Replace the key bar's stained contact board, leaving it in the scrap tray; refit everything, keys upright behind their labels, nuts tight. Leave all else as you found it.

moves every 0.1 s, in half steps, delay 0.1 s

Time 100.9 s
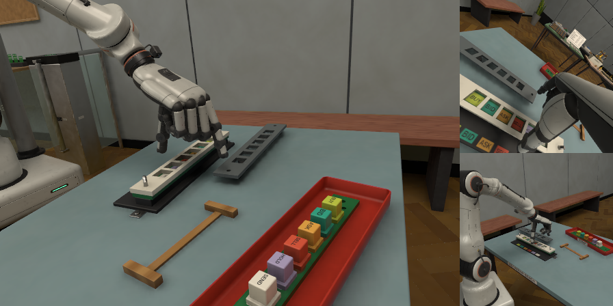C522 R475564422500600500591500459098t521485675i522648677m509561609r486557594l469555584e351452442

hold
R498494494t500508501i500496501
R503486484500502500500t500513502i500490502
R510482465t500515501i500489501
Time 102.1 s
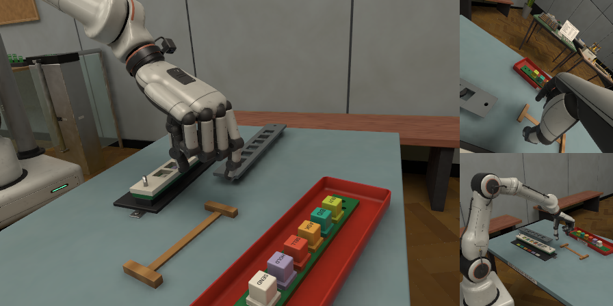C522 R489561378499600502586501449042t521521677i522609678m508561606r486557594l469555584e368458430

R531498398496510498500t500509500i500488500
R531496396496508498500t500509500i500490500
R531496398498508498500t500510500i499496500
R531498398498510498500t500499500
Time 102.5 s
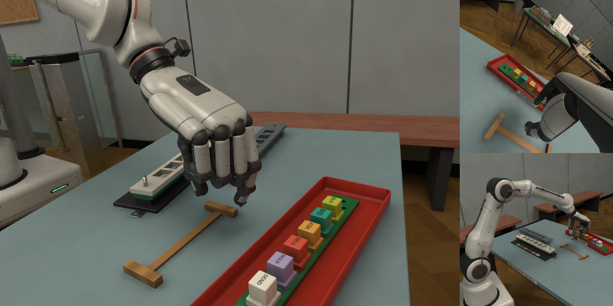C522 R495560358499600501583501445028t521531677i522599678m508561605r486557594l469555584e379465420

R531500398498508498500t500503499i500494499m500501499r500501499l501500499
R530502400496508498500t500502500i500497500m500501500r499500500l501500500
R530506402496508498500
R525512415t500499500m500500501r500500501
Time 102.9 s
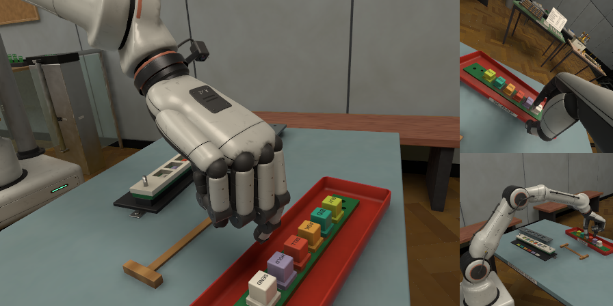C522 R502561335499600501580501440024t521534677i522597678m509562605r486557594l470555584e389477409

R516520443498504498500t500501500
R510520469t500504499i500495499m500500499r500500499l500500499
R505514488t500500501i499500500m500500501r500500499l500500501
R500506500t500503499i500496499m500500499l500500499
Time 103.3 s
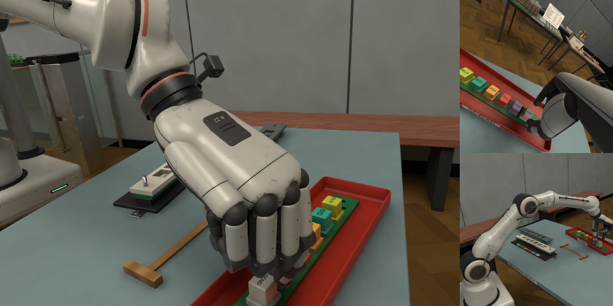C522 R505566327500600501579501439021t521536676i522595678m509562604r486557593l470555584e393484403

R498502502t500500501i500502500m500500501r500500501l500500501
Rt500501500i500501500
hold
hold
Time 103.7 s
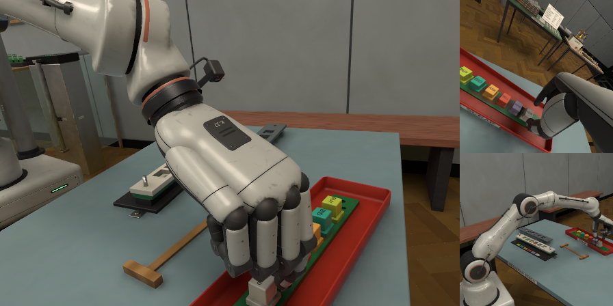C522 R505566327500600500579500438022t521536677i522597678m509562605r486557594l469555585e393483403

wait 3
R498498502
R498498504
hold
hold
R498498500
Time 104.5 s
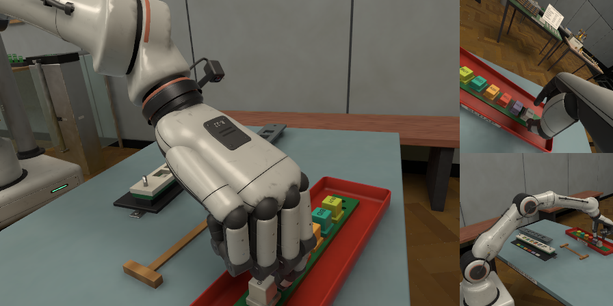C522 R505566327500600500579500438022t521536677i522597678m509562605r486557594l469555585e393483404

hold
R500502500
R504508498500498500500
R504518498
R500524500500498500500t500502500
R498522502t500505500i500496500
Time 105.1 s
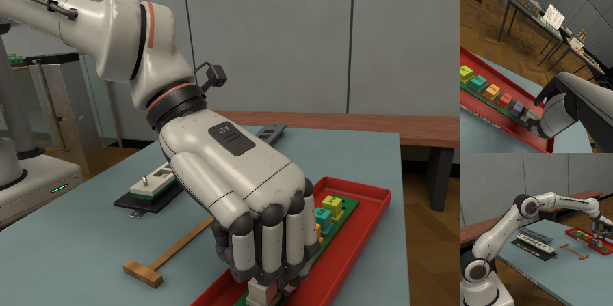C522 R506570327500600500579500439022t521536677i522597678m509562605r486557594l469555585e394485403

R498514500t500505500
R498508500t500505500
R498504500t500505500i500496500
Ri500496500
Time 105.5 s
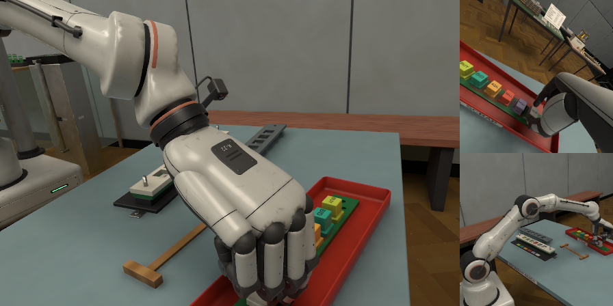C522 R506573327500600500580500440015t522542677i522594678m509561605r486557594l469555585e394485402

Rt500504500i500496500
Rt500504500i500496500
Rt500504500i500495500
Rt500501499i500498499
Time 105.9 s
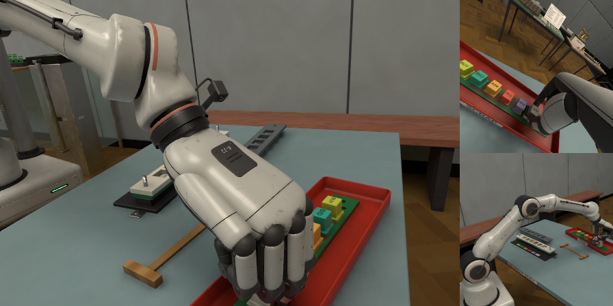C522 R506573327500600500580500440008t522546677i522589679m509562605r486557594l469555585e394485402

Rt500505498i500495498m500500498r500500498l501500498
Rt501509497i501492497m500499495r500500496l501501496
R498486500t501510497i501492498r500500496
R498468502i501492498m500500495r500500496l501501496
R496448506500498500500t500509498m500500495r500500496l501501496
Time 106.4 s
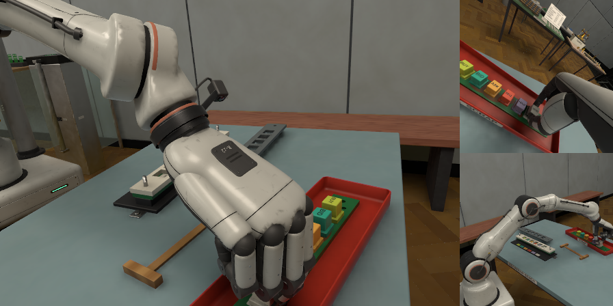C522 R506571327500600500580500440007t522547676i522589678m509561601r486557590l470556581e394485403

R489438515r500500496
R475444543500496500500m500500496r500501496l500501497
R459462572500494500500m500500496r500501496l500501497
R450478587500494500500
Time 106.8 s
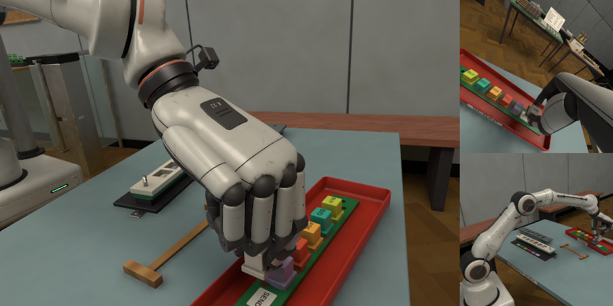C522 R502560333501600500581499442007t521547676i522589678m509561596r486557585l470558577e387474409

R448490589500494500500m500500496r500501496l500501497
R448496591502492502500
R448498593502492502500t501508498m500501497r499501497l500501497
R448500593502492502500
